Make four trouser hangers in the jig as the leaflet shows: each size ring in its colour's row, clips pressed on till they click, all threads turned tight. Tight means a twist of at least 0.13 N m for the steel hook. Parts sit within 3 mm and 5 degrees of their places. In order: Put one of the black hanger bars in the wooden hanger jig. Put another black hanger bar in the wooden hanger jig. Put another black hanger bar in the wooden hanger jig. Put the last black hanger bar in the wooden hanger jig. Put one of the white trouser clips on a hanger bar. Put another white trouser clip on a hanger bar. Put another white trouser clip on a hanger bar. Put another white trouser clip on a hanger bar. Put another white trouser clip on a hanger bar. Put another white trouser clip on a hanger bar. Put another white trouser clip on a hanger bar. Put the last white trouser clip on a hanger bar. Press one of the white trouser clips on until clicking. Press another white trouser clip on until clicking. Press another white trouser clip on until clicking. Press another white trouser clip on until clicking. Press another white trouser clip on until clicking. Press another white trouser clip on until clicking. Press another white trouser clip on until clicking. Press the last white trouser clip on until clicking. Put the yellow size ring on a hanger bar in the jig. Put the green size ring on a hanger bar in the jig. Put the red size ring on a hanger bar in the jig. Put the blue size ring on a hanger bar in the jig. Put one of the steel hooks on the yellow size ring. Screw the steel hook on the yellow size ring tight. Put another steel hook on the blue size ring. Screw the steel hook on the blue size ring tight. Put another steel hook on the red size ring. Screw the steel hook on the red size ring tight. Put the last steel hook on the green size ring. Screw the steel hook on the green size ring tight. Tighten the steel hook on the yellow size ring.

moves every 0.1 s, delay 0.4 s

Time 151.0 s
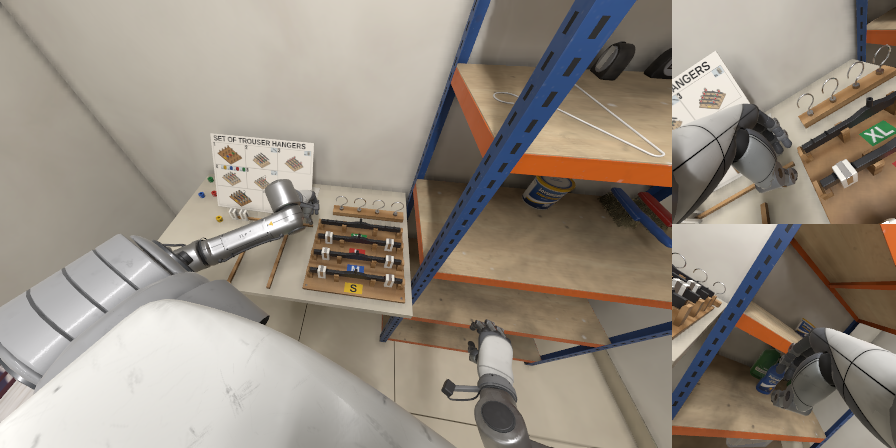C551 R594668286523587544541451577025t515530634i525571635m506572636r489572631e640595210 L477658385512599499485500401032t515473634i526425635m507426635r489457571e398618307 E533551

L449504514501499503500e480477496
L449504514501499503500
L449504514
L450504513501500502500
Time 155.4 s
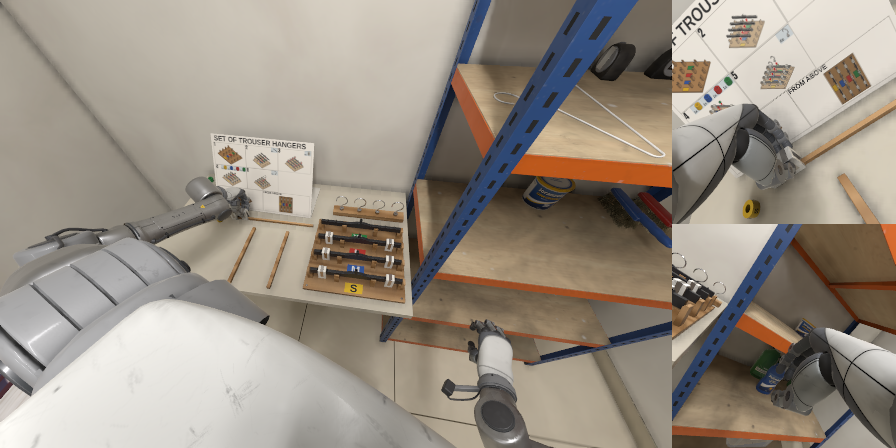C551 R594668286523587544541451577025t515530634i525571635m506572636r489572631e640595210 L406672405500600500486500401017t516464633i525431635m507432634r489456569e376594300 E533551

L546494491t501480493i498510497m499511496r500499497
L552496490t500486496i499507498m499508497r500499497e514518509
L554497489t499490497i499505499m500506498r500499497
L553497489t499492498i500504499m500504499
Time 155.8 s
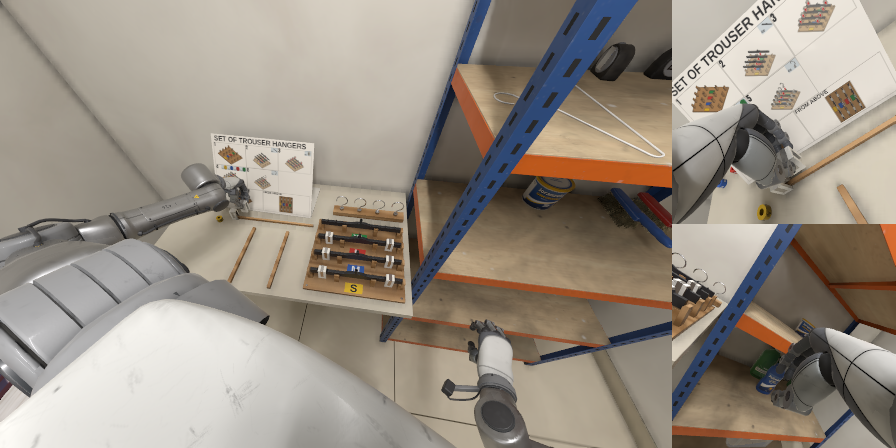C551 R594668286523587544541451577025t515530634i525571635m506572636r489572631e641595210 L412660404500600500486500401016t516464633i526432635m507432634r489456565e373588300 E533551

L553497489t499493498r500499499
L554497489t499490497i499505498m500505498r500499499
L554497489t499488497m500506498
L553497490t500487496i499506498m500507497
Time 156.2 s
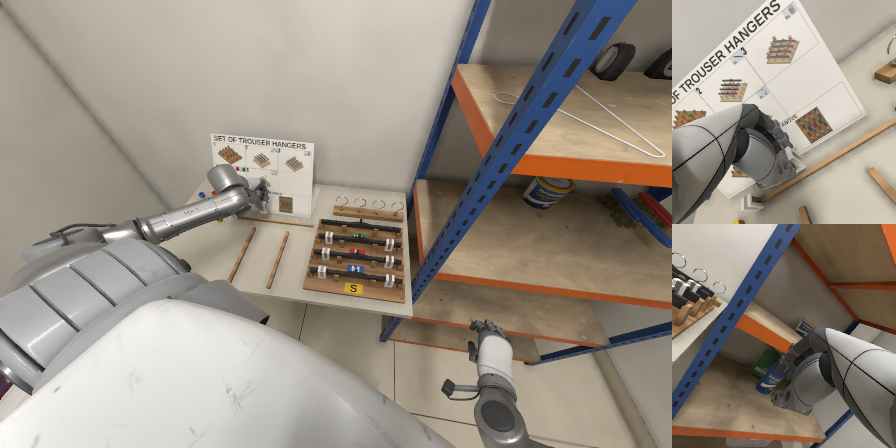C551 R594668286523587544541451577025t515530634i525571635m506572636r489572631e640595210 L433658400500600500486500401018t516465634i525431635m506432635r489455561e378596303 E533551

L553497490t500482494i499508498m500509496
L552498489t500481494i499509498e533518518
L553497489t500481493i499510497m499510496
L552497490t500481493i499509497
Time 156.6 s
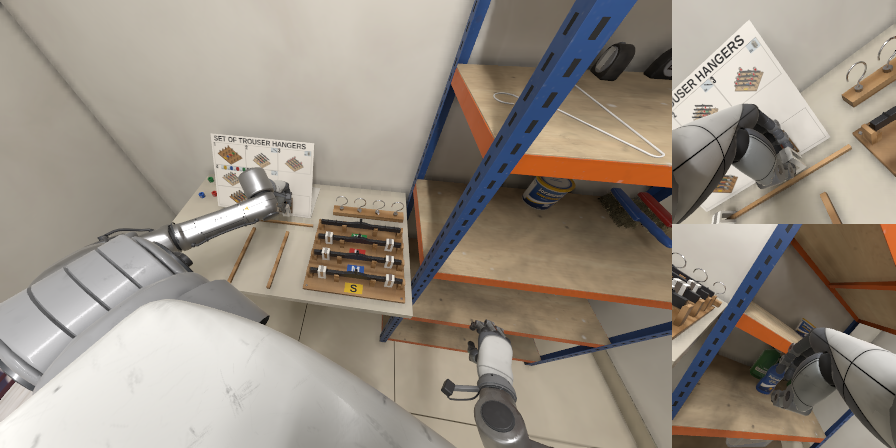C551 R594668286523587544541451577025t515530634i525571635m506572636r489572631e640595210 L455658396500600500486500401018t516466634i525431635m507432635r489454560e388606308 E533551

L546497490t500483495i499508498m499509497
L539498492t499483495
L527498494499501499500t499483495
L516498496t499485495i499507498m500508497
